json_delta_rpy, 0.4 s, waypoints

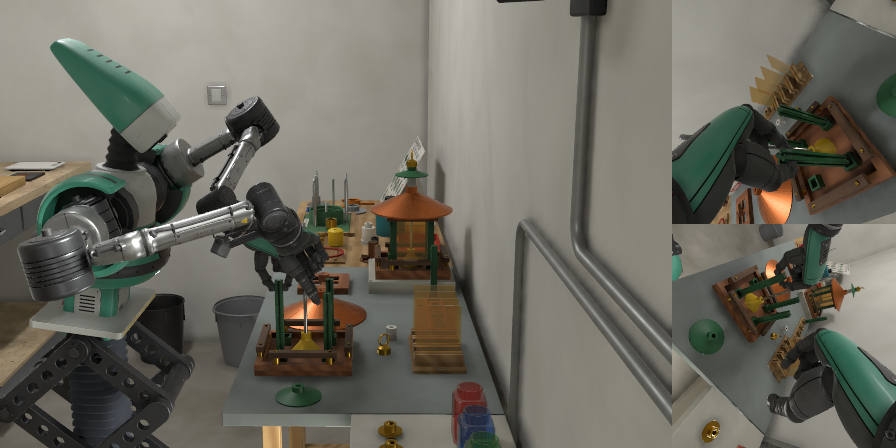R 471 -297 241, 46 6 -89, -13 99 0, 23, tips 15 21 124, 15 73 125, 7 43 74, -10 40 66, -21 39 60. L 384 -65 180, 4 34 -94, -100 -1 -4, 4, tips 16 -32 124, 16 -58 126, 6 -45 63, -10 -43 56, -22 -41 51. Base. Camera 573 -1692 700, -4 97 -23, 100 4 -1

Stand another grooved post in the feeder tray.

{"right": {"position": {"x": 0.1, "y": 0.2, "z": 0.3}, "thumb": {"thumb_x": 0.1, "thumb_y": 0.0, "thumb_z": 0.0}, "index": {"index_x": 0.0, "index_y": -0.1, "index_z": 0.0}, "middle": {"middle_x": 0.0, "middle_y": 0.0, "middle_z": 0.2}, "ring": {"ring_x": 0.0, "ring_y": 0.0, "ring_z": 0.2}, "little": {"little_x": 0.6, "little_y": 0.0, "little_z": -0.7}}, "left": {"position": {"x": -0.4, "y": -1.1, "z": -10.3}, "rotation": {"roll": 0.0, "pitch": 0.0, "yaw": -0.5}, "grip": 0.00, "thumb": {"thumb_x": 1.3, "thumb_y": -9.9, "thumb_z": -2.9}, "index": {"index_x": 1.4, "index_y": 10.3, "index_z": -3.4}, "ring": {"ring_x": -0.2, "ring_y": -0.3, "ring_z": -0.1}, "little": {"little_x": 0.8, "little_y": 0.8, "little_z": 0.6}}, "base": {"forward": 0.2, "left": 0.2, "turn_left": 0.0}}
